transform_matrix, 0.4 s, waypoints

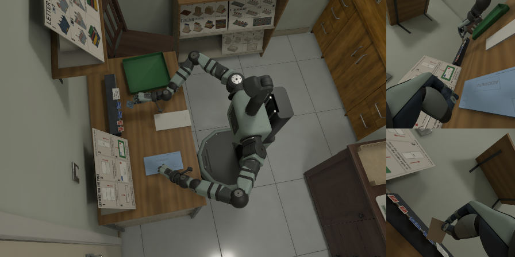R 673 -251 943, 77 -6 -64, 64 -2 77, 0, tips 14 35 104, 15 44 105, 5 38 53, -8 36 47. L 562 182 921, 24 -23 -94, -67 66 -34, 0, tips 18 -37 68, 15 -39 104, 5 -37 63, -8 -34 55. Base. Camera 588 599 2589, -13 -35 -93, -98 19 7
right matrix: 0.059 0.640 0.766 0.673 0.998 -0.019 -0.061 -0.251 -0.025 0.768 -0.639 0.943; gripper: 0.000; thumb: 0.014 0.035 0.104; index: 0.015 0.044 0.105; middle: 0.005 0.038 0.053; ring: -0.008 0.036 0.047
left matrix: -0.702 -0.670 0.242 0.562 -0.712 0.662 -0.233 0.182 -0.004 -0.336 -0.942 0.921; gripper: 0.000; thumb: 0.018 -0.037 0.068; index: 0.015 -0.039 0.104; middle: 0.005 -0.037 0.063; ring: -0.008 -0.034 0.055
base: 0.000 0.000 0.000

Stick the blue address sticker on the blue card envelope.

right matrix: -0.163 0.649 0.743 0.636 0.986 0.127 0.105 -0.168 -0.026 0.750 -0.661 0.937; thumb: 0.015 0.044 0.101; index: 0.016 0.036 0.101; middle: 0.005 0.038 0.052; ring: -0.008 0.036 0.048
left matrix: -0.723 -0.647 0.243 0.601 -0.691 0.682 -0.241 0.156 -0.010 -0.342 -0.940 0.873; index: 0.014 -0.041 0.105
